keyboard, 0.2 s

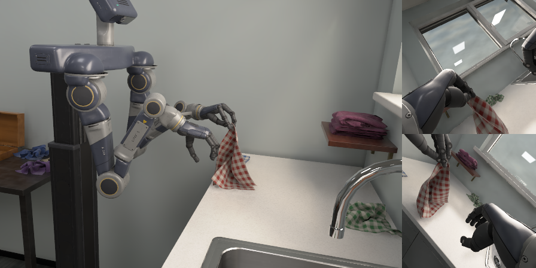R 28 370 1113, 26 96 3, 96 -26 8, 35, tips 15 22 124, 21 72 125, 4 72 125, -13 72 121, -28 74 109. L 122 305 1289, 66 56 -49, -45 83 34, 0, tips 12 -50 122, 21 -45 124, 3 -54 125, -12 -46 119, -28 -49 109. Base. Camera 1442, 1 25 97, 100 -5 0

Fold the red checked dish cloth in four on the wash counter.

L> d12 r24
